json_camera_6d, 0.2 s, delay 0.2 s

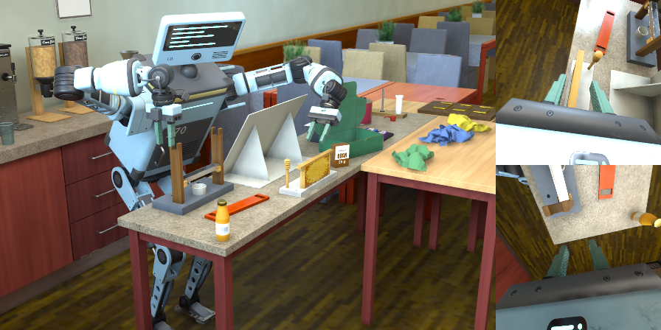R -261 -75 1978, 2 95 30, 83 15 -54, 39. L 248 -97 2280, -38 87 -32, -82 -16 54, 45. Base. Camera 791, -1 -95 -31
{"right": {"position": [-0.261, -0.075, 1.978], "rotation": [0.560, -0.260, 0.787, 0.828, 0.150, -0.540], "gripper": 0.039}, "left": {"position": [0.248, -0.097, 2.280], "rotation": [-0.419, -0.469, -0.777, -0.824, -0.163, 0.543], "gripper": 0.045}, "base": [0.000, 0.000, 0.000]}

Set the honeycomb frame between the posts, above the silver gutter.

{"right": {"position": [-0.261, -0.075, 1.978], "rotation": [0.560, -0.260, 0.787, 0.828, 0.150, -0.540], "gripper": 0.039}, "left": {"position": [0.248, -0.069, 2.289], "rotation": [-0.406, -0.482, -0.776, -0.830, -0.161, 0.534], "gripper": 0.045}, "base": [0.000, 0.000, 0.000]}
